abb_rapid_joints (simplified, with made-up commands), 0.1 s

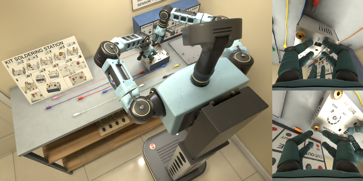R joints 86 30 -87 69 92 -81 -88, 590 -148 115, 6 16 -98, -59 80 9, 22, tips 18 -19 131, 19 19 131, -19 20 131, -19 -19 131. L joints 107 10 -123 83 -69 43 94, 526 -48 91, 19 -32 -93, 87 49 1, 22, tips 18 19 130, 19 -18 130, -19 -18 130, -19 18 130. Torso joints 664. Base. Camera -211 353 963, 51 -20 -84, -43 -90 -5
T_ROB_R: MoveAbsJ [86.1,30.2,-87.4,68.6,91.8,-80.7,-87.8], v10, fine, tool0;
T_ROB_R: g_MoveTo 22.3;
T_ROB_R: Set_thumb [18.1,-19.1,130.8];
T_ROB_R: Set_index [18.6,19.5,130.8];
T_ROB_R: Set_middle [-18.6,19.8,130.8];
T_ROB_R: Set_ring [-18.6,-19.5,131.0];
T_ROB_L: MoveAbsJ [107.1,9.7,-122.6,83.0,-69.4,42.7,93.9], v10, fine, tool0;
T_ROB_L: g_MoveTo 21.7;
T_ROB_L: Set_thumb [18.3,19.5,130.4];
T_ROB_L: Set_index [18.6,-18.5,130.0];
T_ROB_L: Set_middle [-18.6,-18.2,130.4];
T_ROB_L: Set_ring [-18.6,18.3,130.4];
Set_torso [664.0];
Set_base [0.0,0.0,0.0];

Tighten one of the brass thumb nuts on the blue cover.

T_ROB_R: MoveAbsJ [86.2,29.8,-87.4,67.9,91.8,-80.8,-88.0], v30, fine, tool0;
T_ROB_R: g_MoveTo 21.9;
T_ROB_R: Set_thumb [18.1,-19.0,130.8];
T_ROB_R: Set_index [18.6,19.2,130.8];
T_ROB_R: Set_middle [-18.6,20.2,130.6];
T_ROB_R: Set_ring [-18.6,-19.9,131.1];
T_ROB_L: MoveAbsJ [105.7,9.6,-123.2,82.6,-70.0,41.4,93.7], v80, fine, tool0;
T_ROB_L: g_MoveTo 0.0;
T_ROB_L: Set_thumb [18.3,8.0,126.9];
T_ROB_L: Set_index [18.6,-1.4,124.0];
T_ROB_L: Set_middle [-18.6,-0.3,123.8];
T_ROB_L: Set_ring [-18.6,0.3,123.8];
Set_torso [662.9];
Set_base [0.0,0.1,0.0];
